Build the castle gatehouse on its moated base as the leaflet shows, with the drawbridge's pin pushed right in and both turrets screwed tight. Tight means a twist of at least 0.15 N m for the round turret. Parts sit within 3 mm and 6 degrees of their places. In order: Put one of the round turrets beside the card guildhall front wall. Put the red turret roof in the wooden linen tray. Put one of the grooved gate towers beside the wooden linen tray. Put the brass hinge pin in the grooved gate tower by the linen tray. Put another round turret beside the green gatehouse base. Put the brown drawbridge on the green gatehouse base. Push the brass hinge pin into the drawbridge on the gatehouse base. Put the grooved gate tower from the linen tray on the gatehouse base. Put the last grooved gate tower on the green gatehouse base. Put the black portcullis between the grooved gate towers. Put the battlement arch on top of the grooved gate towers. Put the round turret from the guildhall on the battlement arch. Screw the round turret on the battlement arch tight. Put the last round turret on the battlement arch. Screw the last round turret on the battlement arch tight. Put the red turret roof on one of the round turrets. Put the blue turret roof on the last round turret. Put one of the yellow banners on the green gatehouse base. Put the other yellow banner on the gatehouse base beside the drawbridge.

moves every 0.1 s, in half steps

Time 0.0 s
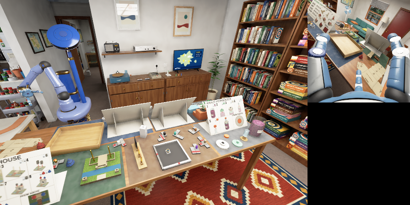C528 R217618513582507444443513419142t500418647i571541647m429541647e221564581

hold
R500496500
R500484500e500484500
R500470500e498468501
R500456500e500456500
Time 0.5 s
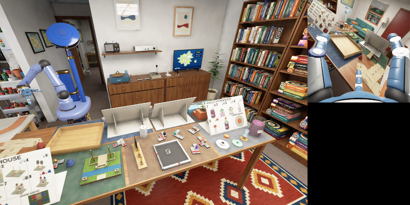C528 R217614513582507444443513419142t500418647i571541647m429541647e221561580

R500446500e508452494
R500446500e508452494
R500452500e502456499
R500456500e498458501
R500458500e498458501
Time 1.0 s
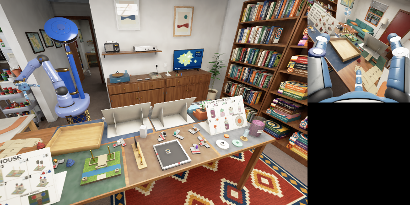C528 R217601513582507444443513419142t500418647i571541647m429541647e222549580

R500456500e500458500
R500458500e498458501
R500458500e498458501
R500460500e497458502
R500468500e491460504
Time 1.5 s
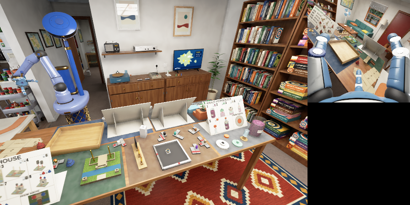C528 R217590513582507444443513419142t500418647i571541647m429541647e222538580

R500480500e488472507
hold
hold
R502500499
hold
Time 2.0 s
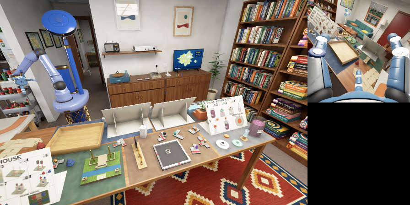C528 R217589513582507444443513419142t500418647i571541647m429541647e221534581

hold
B503497500
B512488500
B523477501
B532469501
B534467501
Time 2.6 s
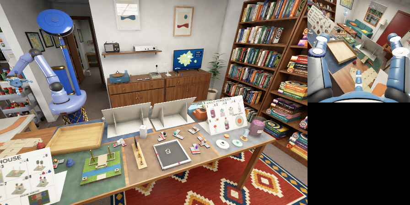C528 R212589502582507444443513419142t500418647i571541647m429541647e215534570

B529471501
B519481501
hold
hold
hold
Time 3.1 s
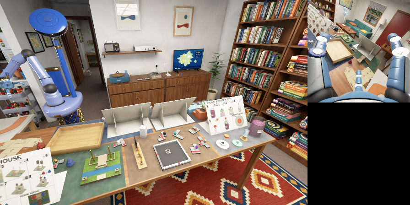C528 R207589492583507444444513418142t500418647i571541647m429541647e210534560

hold
hold
hold
hold
hold
hold
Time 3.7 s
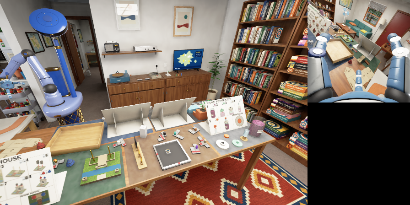C528 R207589491583507444444513418142t500418647i571541647m429541647e210534560

R502502499500498500500
R508504497500496503500
R512508493499492506500
R518512491500486507500
R522516489500482510500e489502486
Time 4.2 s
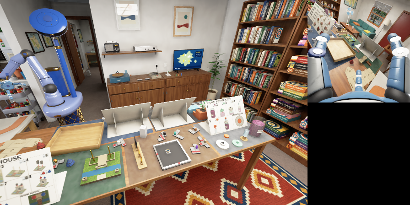C528 R210591490586510451450510414142t500418647i571541647m429541647e208535559

R528520487500478513500e490502480
R534526485499474516500e488502477
R539530485498470517500e485504474
R542532486496466518500e485504471
R546536485496462521500e485504466
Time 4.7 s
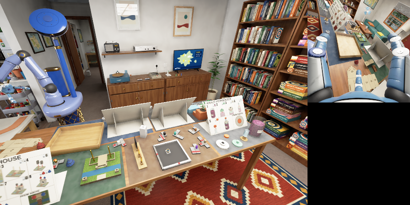C528 R219598487594521471470503405142t500418647i571541647m429541647e204536553

R549540485492460523500e485504461
R552544486490456523500e488504454
R555546486488452524500e491506449
R558548487485448526500e495508444
R559550488482444526500e501508439
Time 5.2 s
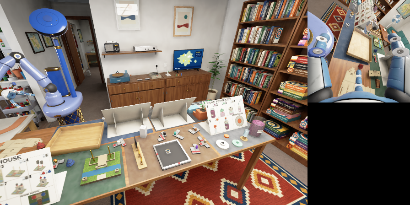C528 R235612485590541512518490402142t500418647i571541647m429541647e200538541

R560552487478440524500e508508434
R563554487477438522500e513508430
R563554487474436522500e521508429
R566554488472432519500e531508429
R570554487469430516500e540510430
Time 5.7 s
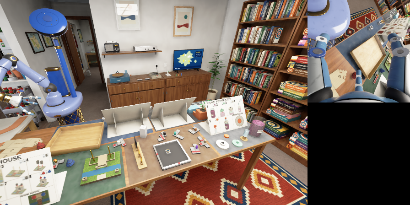C528 R251627483563563546571478433142t500418647i571541647m429541647e204541522

R575554486468430514500e549510433
R580552487466428511500e559508435
R586550488465426507500e567508439
R591548491465424504500e575510446
R599546495466424501500e581510454
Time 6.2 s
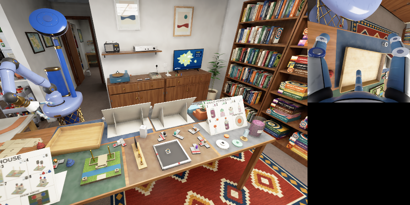C528 R272641480523581554596473501142t500418647i571541647m429541647e219544504

R604544502466424498500e585510463
R608540506466424495500e590510472
R611536514470426493500e592510483
R614534522471428492500e593510490
R614532532473428490500e592510498
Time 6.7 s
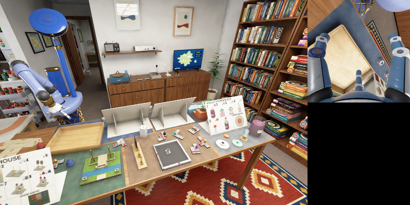C528 R300652484496593536571477567142t500418647i571541647m429541647e242548496

R613528540476430488500e589508508
R610524550478434487500e585508516
R605520556480438487500e578508521
R599518561482440486500e572508526
R590516562485444486500e567506529
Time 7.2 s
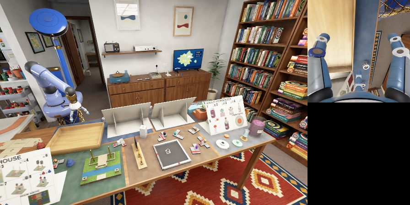C528 R328658497491599514518488598142t500418647i571541647m429541647e264551500

R581514564486450488500e560506533
R573512563489454488500e553506533
R564510562490458490500
R553508557493464490500
R543508550493470490500
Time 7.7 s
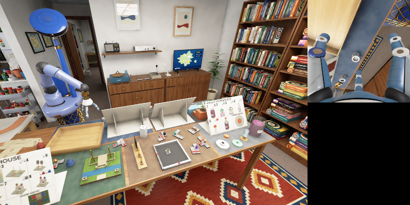C528 R345661513497600503480496598142t500418647i571541647m429541647e278553507

R533504543494476492500e524500525
R525502534496482495500e518498521
R516502521498488497500
R507502510
hold
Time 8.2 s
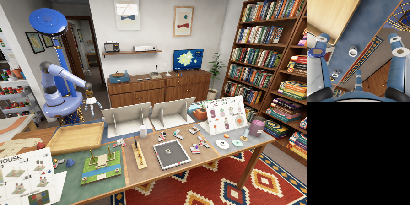C528 R349662520500600500468500595142t500418647i571541647m429541647e283554511

hold
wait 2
R511512504t500502500i499499500m501499500
R523526508t500507500i494496500m506497500
R538544511t500512500i490494500m510494500
R545556513t500511500i490495500m510495500
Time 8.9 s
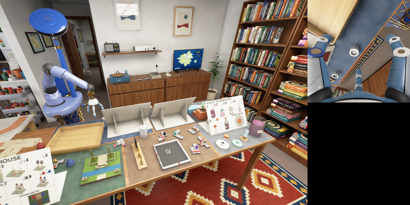C528 R354667521499600500468500595134t500425647i565537647m435538647e288558511

R546556515499498498500t500509500i491495500m509495500
R544552515t500506500i491495500m509495500
R540548513t500505500i491495500m509494500
R536544511500500497500t500505500i491495500m509494500
R522528506t500506500i491495500m509494500
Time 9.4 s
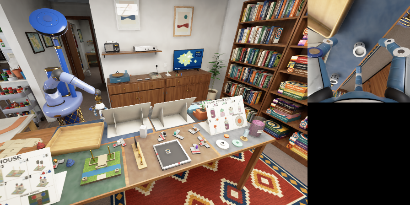C528 R365681525500600500467500595105t500437647i551530647m449529647e300571512

Rt500507500i491494500m509495500
Rt500508500i490494500m510495500
R500498500t500508500i490494500m510495500
Rt500508500i496498500m504498500
Rt500508500i496498500m504498500
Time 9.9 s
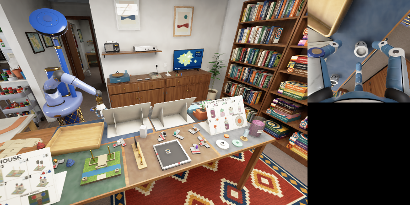C528 R366682525500600500467500595078t500448647i538522647m462522647e300572512

Rt500509500
Rt500501499i496498499m504498499
Rt500504499i491495498m509495498
Rt500501500i499500500m501499500
Rt500506499i496498499m504497499
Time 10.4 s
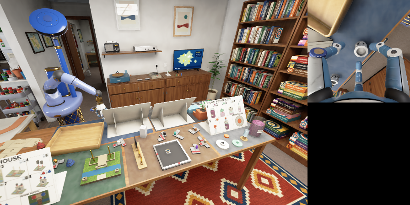C528 R366682525501600500467500595063t500455646i532519646m468519646e300572512

Rt500503501i504502501m496502501
Rt500502500
hold
Ri502501500
hold
R501502502t500503500i497498500m503498500
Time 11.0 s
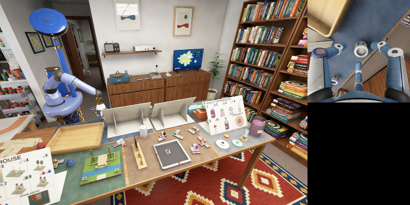C528 R366682525501600500467500595067t500458646i536521647m464521647e300572512

R501514512t500502500
R504526522t500506499i492496498m508496498
R505528524t500501500i499500500m501500500
R503526518498502501500t500505500i495497499m506497499
R500522507t500500501i502501501m498501501
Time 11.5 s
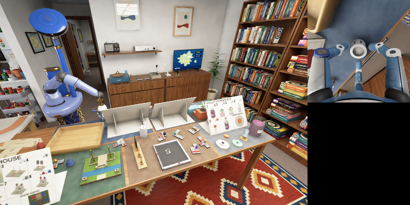C528 R367688529500600500468500595055t500464646i530518646m470518646e304576514

R500518503
R498510501
Rt500499500
R500500500
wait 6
Rt500505500i496497500m505497500
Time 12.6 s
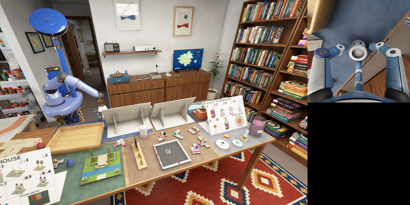C528 R367690530500600500468500595059t500463647i532519647m468519647e305577515

hold
Rt500505500i496497500
Rt500506500i495498500m505497500
Rt500505500i496498500m505497500
Rt500506500i495498500
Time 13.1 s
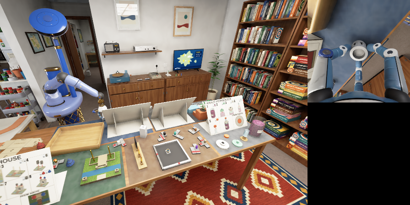C528 R367690530500600500468500595043t500471647i526515647m475515647e305577515

Rt500503500i499499500m505497500
Rt500500499m505497500
Rt500503499i498498499m502499499
Rt500507498i492495497m506496497
Rt500511497i488493496m509495496
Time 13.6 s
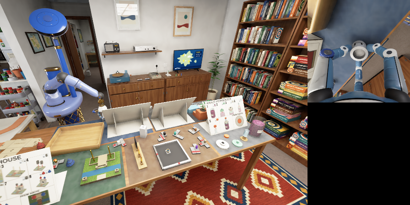C528 R367690530500600500468500595039t500473647i525515647m478513647e305577515

Rm509494496
Rt500509497
Rm509494496
Ri489493496
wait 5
R494484495
R486468485500502500500
R465450464500506500500
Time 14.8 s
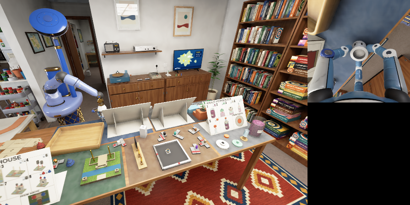C528 R366687528500600500469500595038t500473647i525515647m478513646e303574514

R445440444500508500500
R431440429500508500500t500510496i489492495m511494495
R427450427501510502500t500511496i487492495m512493495
R426464425501510502500t500512496i486491494m513493494
R425476424501510502500
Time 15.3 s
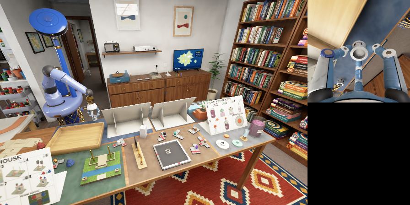C528 R349674511501600500476501597037t500474647i524515646m478513646e286560506

R423488421501510502500
R420496417501510502500
R420500417501510502500
R420498417501510502500
R420498420500508503500
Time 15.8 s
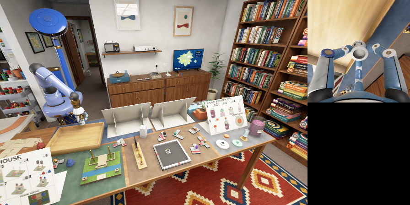C528 R329672490501600500485500599037t500474647i524515646m478513646e270554499

R420500420500508503500
R421500419500510500500
R420500417500510500500
R419500419500510500500
R421500419501510502500
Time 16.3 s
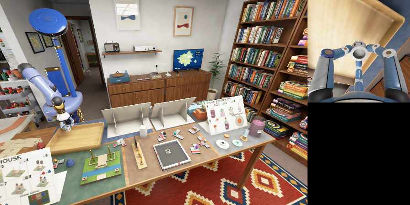C528 R308673468501600500493500600037t500474647i524515646m478513646e255553493

R421500419500510503500
R421500419498510501500
R420498420498510501500
R420498417500508500500
R421500419500508500500
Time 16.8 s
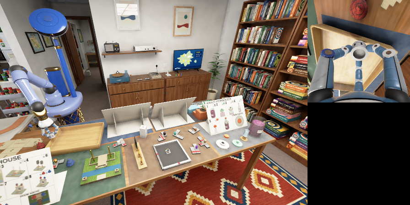C528 R288672446500600500502500600037t500474647i524515646m479513646e242556487

R421500419498510501500
R421500419498510501500
R421500419500510500500
R423502421500510500500
R423504421498510501500
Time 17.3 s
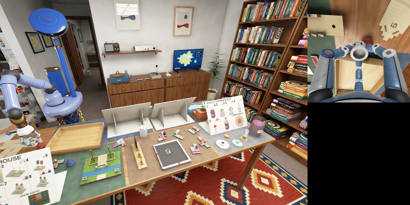C528 R267673425500600501510499599037t500474647i524515646m479513646e231564481

R424512422498508501500
R424520422498508501500
R425532421498510501500
R431538425498510501500
R443536441498508501500
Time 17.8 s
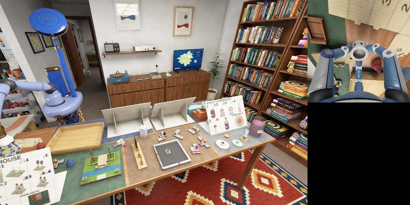C528 R248679404500600501519499598037t500474647i524515646m479513646e225579472

R459526459
R479514478
hold
R502500499
R502500499498502501500
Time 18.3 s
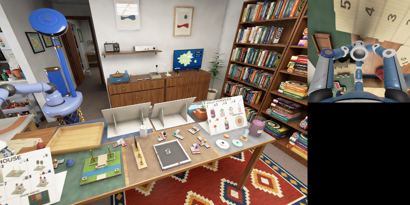C528 R242683398500600500521500598037t500474647i524515646m479513646e224586470

hold
R500498500
hold
hold
hold
hold
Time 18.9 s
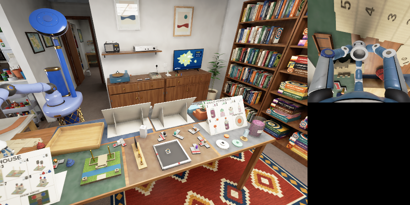C528 R242682398499600500521500598037t500474647i524515646m479513646e224586470

R507508492
R512518483
R516524478
R514522482
R509518488498500501500
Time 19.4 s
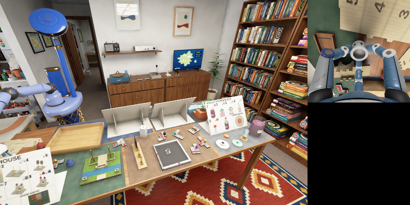C528 R245687394500600500522500598037t500474647i524515646m479513646e227593467

R505514494
R503512498
R500512500
hold
hold
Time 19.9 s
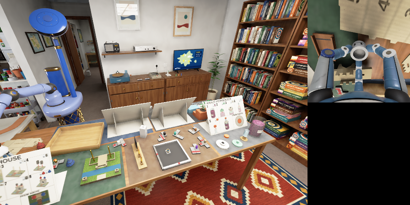C528 R245690394499600500522500598037t500474647i525514646m479513646e228595467

R500500500
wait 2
Rt500506498i492496497m506496498
Rt500501500i499500500m501500500
Rt500499500i501500500m499500500
Rt500498500i501500500m499501500
Rt500498500i502501500m498501500
Rt500497500i502501500m498501500
Rt500494500i505503500m494503500
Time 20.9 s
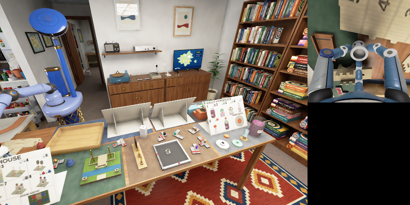C528 R245690394499600500522500598043t500471647i527516647m476514646e228595467

Rt500495500i503502500
Ri501500500
hold
hold
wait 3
R500490500
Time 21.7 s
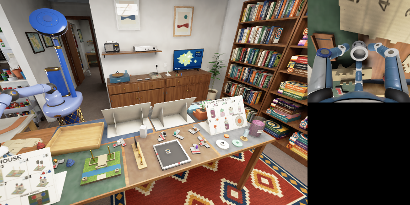C528 R245690394499600500522501598052t500466647i529517647m471517646e228595467

R500470500
R500456500
R500452500
R500462500
hold
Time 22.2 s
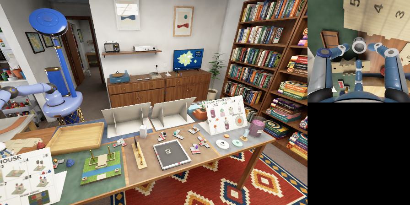C528 R245680394499600499522501598052t500466647i529517647m471517646e228589468

hold
R500500500
hold
hold
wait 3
R505484514500494500500t500495500i504503500m495502500
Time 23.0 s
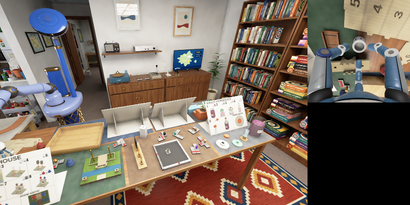C528 R245680394499600500521500598052t500466647i529517647m471517646e228589468

R515468529500488500500t500490500i509506500m490505500
R528462554502480499500t500490500i509505500m491505500
R540468573502476499500
R545480583502474499500
R548490587502472499500
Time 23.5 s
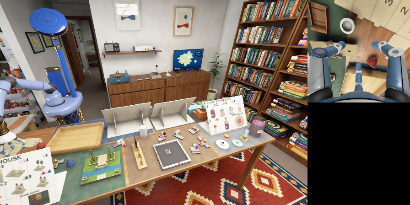C528 R255673411499600499501501600073t500455647i538522647m462522646e226573476

R548498587503472500500
R548502587503472500500
R549506588503472498500
R547512585503474498500
R536522568502478499500
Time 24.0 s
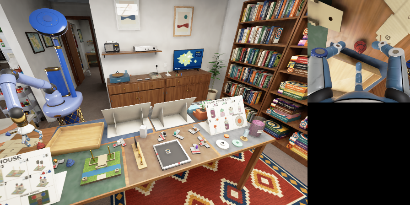C528 R267674433499600499477501597073t500455647i538522647m462522646e229561483

R527528545502484499500
R514520522
R504508509502496499500
hold
hold
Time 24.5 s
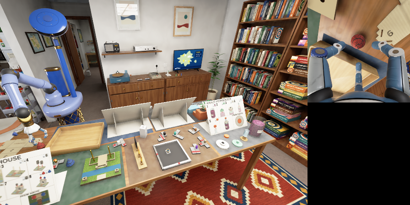C528 R269678437500600500471500596073t500455647i538522647m462522646e230560483

hold
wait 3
R499522498t500502499i498499499m502499500
R499544498t500506499i493496499m506496499
R499552498500502500500t500501500i498499500m501499500
R500548500t500505499i494497499m506497499
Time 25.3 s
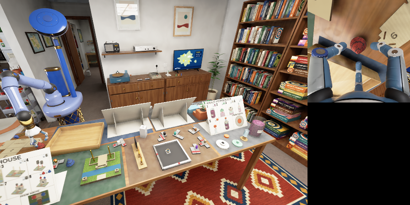C528 R269685437500600500472500596065t500459646i534520646m465520646e231565480

R500538500t500499500i502501500m499501500
R500526500
R501520502t500499501m498501501
R501518502
R500512500
